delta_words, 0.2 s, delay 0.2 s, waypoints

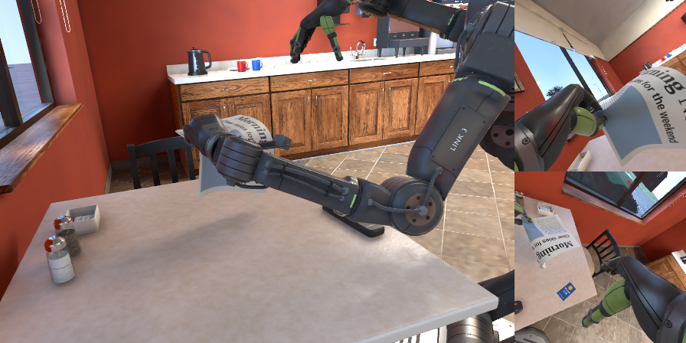R 145 47 979, 0 100 0, -89 0 45, 96, tips 15 -12 123, 21 106 124, 4 106 125, -13 107 122, -28 104 102. L -124 210 784, -34 59 73, 31 80 -51, 0, tips 16 -41 123, 16 -55 124, 7 -45 63, -10 -43 56, -22 -41 51. Camera 393, -2 33 94, 100 6 0

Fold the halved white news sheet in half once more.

R right 0 tipaway 0 L left 6 down 21 away 19 tipaway 12 cw 7 tipleft 7t502485494i503516493m500500500r500500500l500500500
